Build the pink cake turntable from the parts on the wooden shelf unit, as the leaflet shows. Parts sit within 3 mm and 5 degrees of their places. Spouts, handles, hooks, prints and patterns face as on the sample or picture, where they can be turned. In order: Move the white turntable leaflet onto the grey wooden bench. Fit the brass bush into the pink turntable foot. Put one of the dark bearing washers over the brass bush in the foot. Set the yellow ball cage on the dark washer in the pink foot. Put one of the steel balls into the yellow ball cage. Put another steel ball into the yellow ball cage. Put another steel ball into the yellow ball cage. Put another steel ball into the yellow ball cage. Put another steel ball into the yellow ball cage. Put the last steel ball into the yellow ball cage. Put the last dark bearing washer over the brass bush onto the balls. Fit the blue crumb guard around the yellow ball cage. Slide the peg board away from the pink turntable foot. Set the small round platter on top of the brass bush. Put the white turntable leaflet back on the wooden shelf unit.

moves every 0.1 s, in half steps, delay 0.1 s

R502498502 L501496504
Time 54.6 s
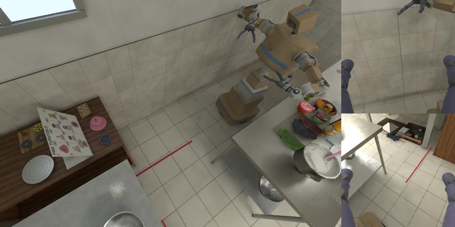C558 R696701592469550419408506539126t500426646i500574647e710689696 L728710490457507590590505543126t500575646i500426647e815705457

R502494502 L501492504
R502482502e493494493 L504482503e488486502
R504466503e492482489 L504466503e481470503
R504452503e492468489 L501452504e479458503
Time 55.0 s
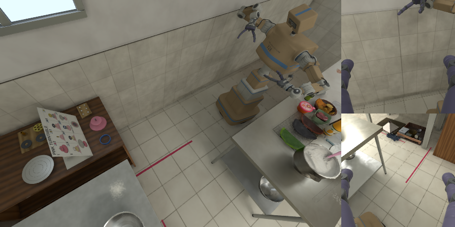C558 R696697592469550419408506539126t500426646i500574647e709687694 L728706489457507590590505543126t500575646i500426647e813703457

R501444504e494462487 L501444506e479452505
R502444502e494460489 L503444505e481450503
R502450502e495460491 L503448505e483450503
R502452502e497462493 L501452504e485452504
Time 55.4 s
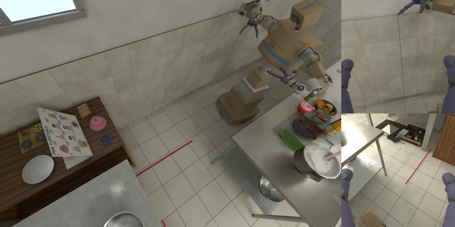C558 R696686592469550419408506539126t500426646i500574647e708678692 L728695490457507590590505543126t500575646i500426647e811693458

R502458502e497466495 L501458504e488456502
R504458503e497466493 L503456505e485456504
R504456503e497464493 L503456505e485456504
R502458502e497466493 L503456505e485456504
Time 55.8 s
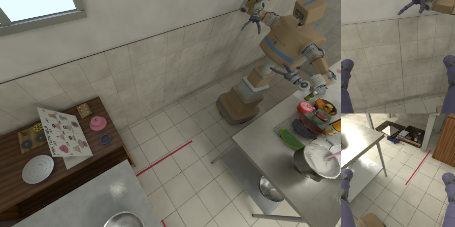C558 R697677592469550419408506539126t500426646i500574647e708670692 L728687490457507590590505543126t500575646i500426647e809684458

R502462502e497470495 L503462505e485460504
R501472504e496478497 L501472504e485464504
R501488504 L501488506e487480504
R502496502
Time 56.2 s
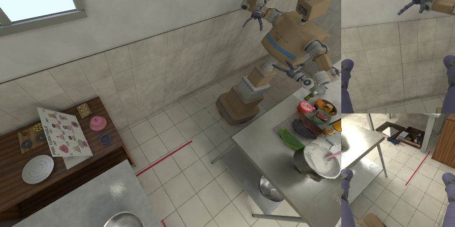C558 R696672592469550419408506539126t500426646i500574647e707665691 L728681489457507590590505543126t500575646i500426647e807677459

hold
R504496503
hold
hold
L503496505 B502500502
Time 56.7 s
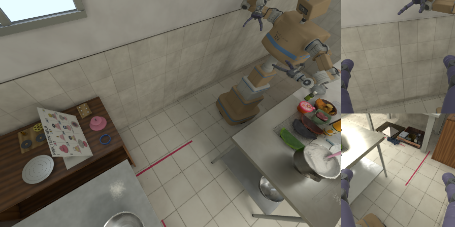C558 R696672592469550419408506539126t500426646i500574647e707665691 L728681490457507590590505543126t500575646i500426647e807677459

B506499505
B511498509
B516497513
B520496516
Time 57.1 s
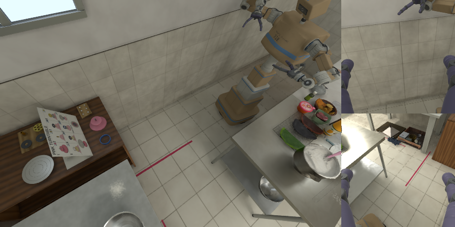C558 R694672590471550418407506537126t500426646i500574647e701666688 L727681488455507589589505544126t500575646i500426647e806677458

B524495519
B528495523
B531495526
B535494529
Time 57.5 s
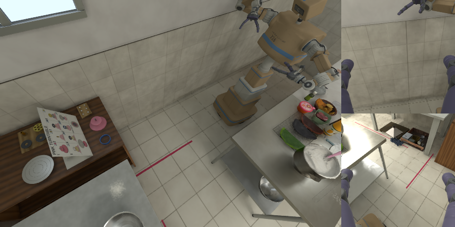C558 R684672581476550417405506531126t500426646i500574647e684666679 L723681481450507586587505550126t500575646i500426647e803677456

B537493531
B540493533
B543493535
B544493536
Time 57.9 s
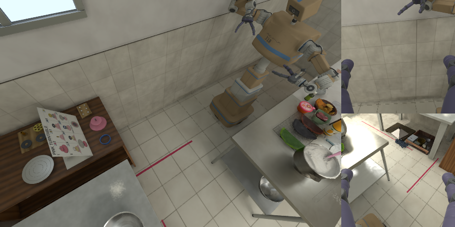C558 R670672567484550415403506523126t500426646i500574647e660665664 L718681471442507581582505558126t500575646i500426647e800677453

B546492538
B548492539
B547492538
B548492539
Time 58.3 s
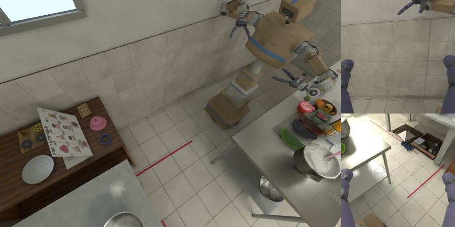C558 R654672548493550414401506512126t500426646i500574647e634665643 L713681458434507575575505566126t500575646i500426647e797677449

B548492539
B547493538
B545493537
B543493536
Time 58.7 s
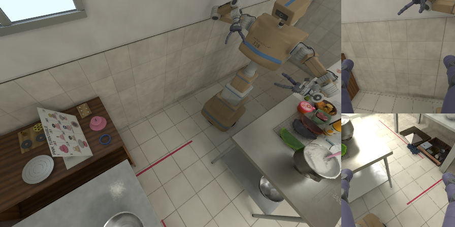C558 R641672527503550413400506500126t500426646i500574647e611665619 L709681444426507567567505574126t500575646i500426647e794677445

B541493534
B539494531
B537494530
B534494528
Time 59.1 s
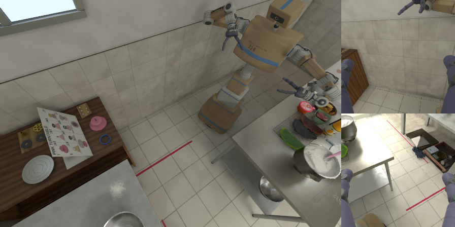C558 R632672508511550414401506491126t500426646i500574647e593665597 L709681432420507559559505580126t500575646i500426647e793677441

B530494525
B527495522
B522496518
B518497515
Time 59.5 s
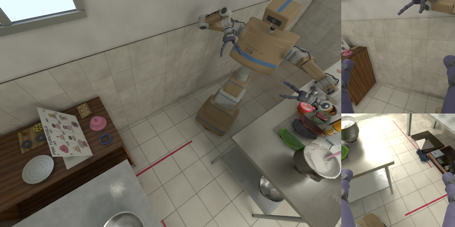C558 R627672493517550415402506484126t500426646i500574647e582665581 L708681423416507553554505584126t500575646i500426647e792677439

B514498511
B509498508
B505499504
B502498502
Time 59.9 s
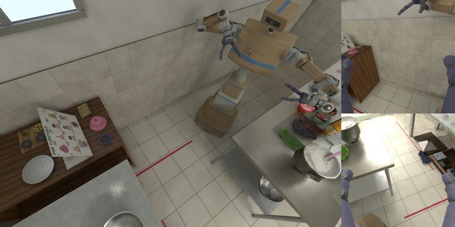C558 R625672487520550416402506481126t500426646i500574647e578665575 L708682419414507551551505586126t500575646i500426647e791677438

B502495504
B504491508
B508486512
B511481517
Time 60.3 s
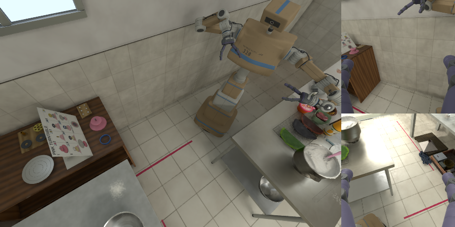C558 R624672486521550416402506479126t500426646i500574647e574666573 L708681420413507549550505587126t500575646i500426647e789677440

B513476521
B515472524
B518468528
B521463533
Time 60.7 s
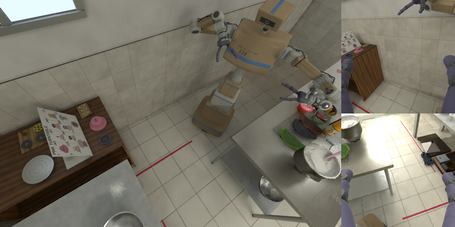C558 R615672482526550417404506473126t500426646i500574647e560666564 L704681420410507544544505590126t500575646i500426647e784677446

B523459536
B525456538
B528451543
B529449545
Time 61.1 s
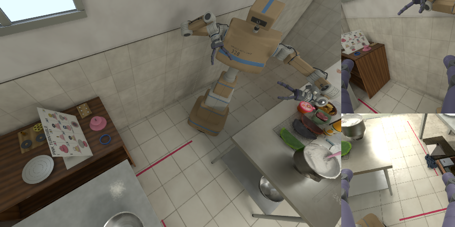C558 R603672473535550421407506463126t500426646i500574647e538666549 L698681422406507534534505594126t500575646i500426647e774677457

B532446548
B533444550
B534441552
B536439554
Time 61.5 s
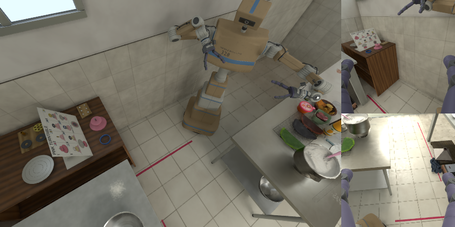C558 R589672460546550427414506450126t500426646i500574647e513665525 L689681423402507520520505598126t500575646i500426647e759677469

B537438555
B538436557
B539434558
B539434558
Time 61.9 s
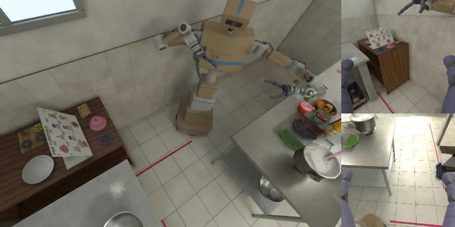C558 R574672443557550435423506437126t500426646i500574647e489665494 L680681423400507504504505600126t500575646i500426647e741677479

B539434558
B539434559
B539435558
B540433560
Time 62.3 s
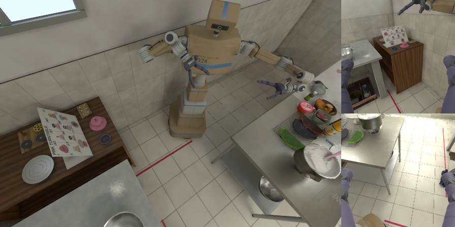C558 R562672422568550446435506424126t500426646i500574647e469665458 L670681421401507487487505599126t500575646i500426647e721677487

B538435557
B537438555
B537438555
B535441553
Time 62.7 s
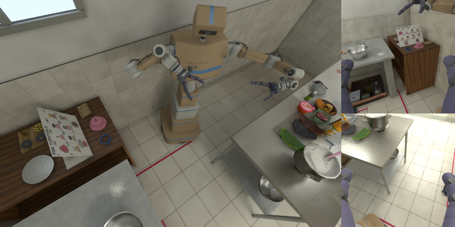C558 R554672400576550458448506415126t500426646i500574647e457665421 L660681416405507470471505595126t500575646i500426647e700677490

B534441552
B533444549
B531447547
B529451544
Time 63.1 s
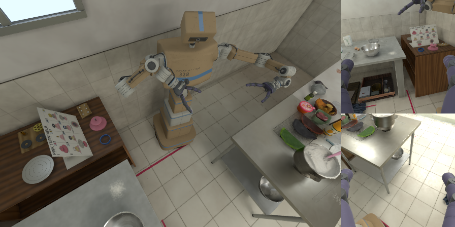C558 R550672380581550470462506408126t500426646i500574647e451665387 L653681412410507457457505590126t500575646i500426647e682677491

B526454540
B524458537
B522461535
B520465531
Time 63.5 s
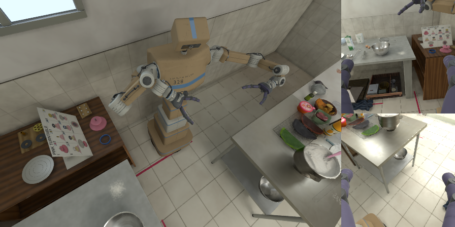C558 R549672365584550479473506404126t500426646i500574647e450665361 L648681408416507447447505585126t500575646i500426647e668677490

B517469527
B514474523
B512478519
B510482515
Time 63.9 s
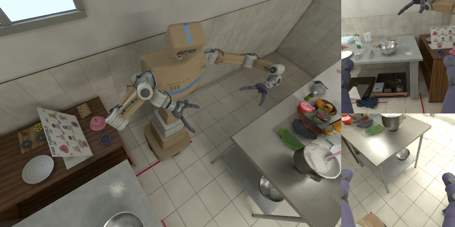C558 R550672354585550486480506402126t500426646i500574647e451665344 L644681405420507440441505580126t500575646i500426647e659677488

B507488510
B504493506
hold
hold
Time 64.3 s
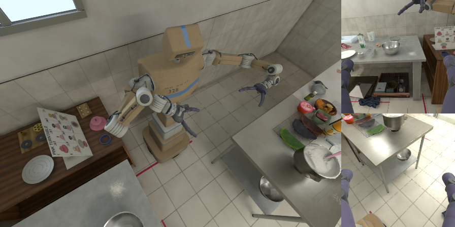C558 R550672350586550488483506402126t500426646i500574647e451665339 L643681403422507438438505579126t500575646i500426647e656677488

hold
hold
hold
hold
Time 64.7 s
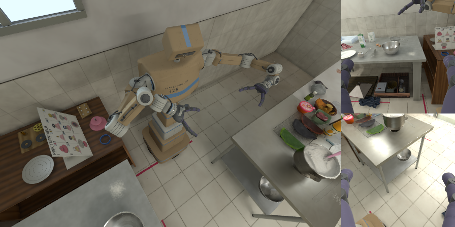C558 R550672351586550488483506402126t500426646i500574647e451665339 L644681404422507438438505579126t500575646i500426647e656677487

R496498500
R492496493503502499500
R486496481510506497500
R476498467517512496500
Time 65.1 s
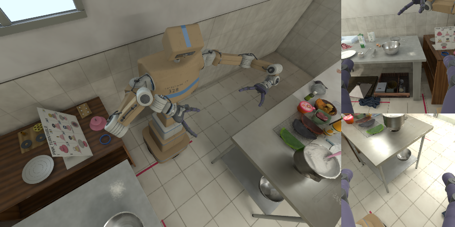C558 R550672349586550488482508402126t500426646i500574647e450666339 L644681404422507438438505579126t500575646i500426647e656677487

R467504453523518496500
R455514439531522497500
R441534432543528500500
R424560431557534503500
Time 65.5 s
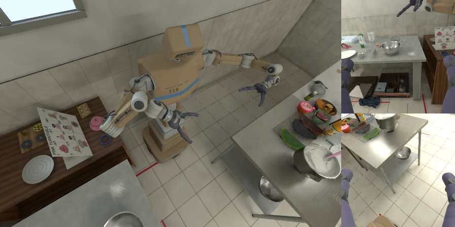C558 R543674338585551486469527409126t500426646i500574647e440671342 L644681404422507438438505579126t500575646i500426647e656677487

R406584437570540508500
R389602448579544512500
R375606462583550513500
R360604473584556516500
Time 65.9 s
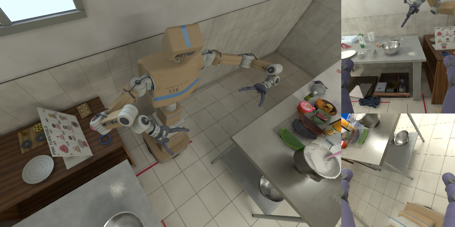C558 R522693326578562491444563446126t500426646i500574647e422677352 L643681403422507438438505579126t500575646i500426647e656677487

R349596485585560519500
R339582499584564520500
R330566510582570522500e448452572
R333542520577574524500e461434566
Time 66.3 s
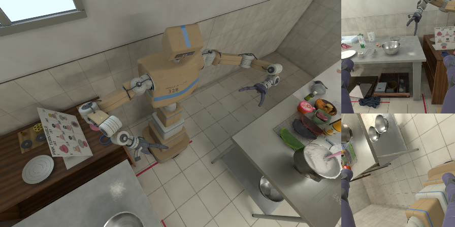C558 R490713323568573501428567519126t500426646i500574647e407671368 L643681403422507438438505579126t500575646i500426647e656677487

R336516528573576529500e479412558
R346490530567576531500e501396546
R339474520564588534500e521382540
R311480499550602537500e529394535
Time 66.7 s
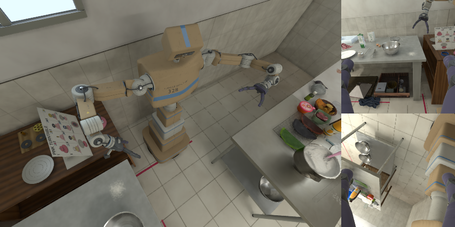C558 R455716328555583507449526582126t500426646i500574647e406649380 L643681403422507438438505579126t500575646i500426647e656677487

R286498491529602535500e524426533
R265504502514598536500e515450534
R258496525506592539500e508466535
R262476552502584539500e508470535
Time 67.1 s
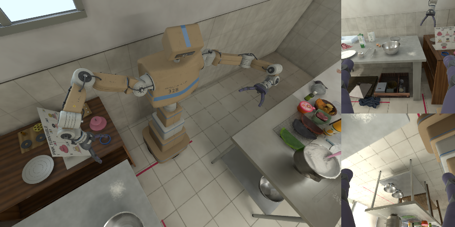C558 R410715327534594492515503599126t500426646i500574647e409637387 L643681403422507438438505579126t500575646i500426647e656677487

R272458578499578540500e507472537
R288448595497570540500e504478540
R316452601494558536500e497488540
R347468599492544531500e488500541
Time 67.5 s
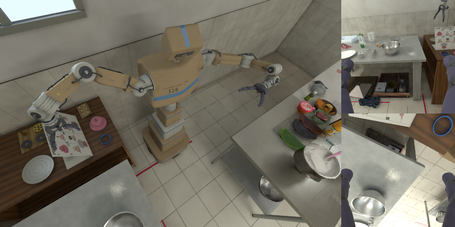C558 R364706343500598481562514577126t500426646i500574647e410633394 L643681403422507438438505579126t500575646i500426647e656677487

R371488593492534525500e483512538
R393500585494526521500e480518533
R412508577495520517500e480520529
R431510565499514514500e484518524
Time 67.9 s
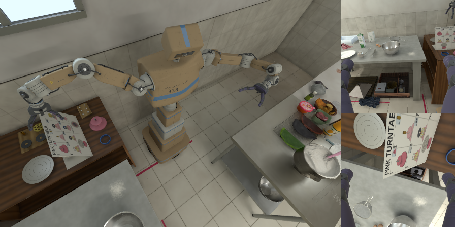C558 R338703361480595478575529560126t500426646i500574647e406636402 L643681403422507438438505579126t500575646i500426647e656677487

R446510556500512511500e488514519
R462508543499508508500
R475504531500506506500
R486502518
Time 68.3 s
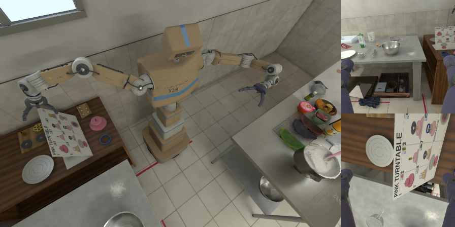C558 R327704371472594479577535554126t500426646i500574647e404638405 L643681403422507438438505579126t500575646i500426647e656677487

hold
hold
hold
hold
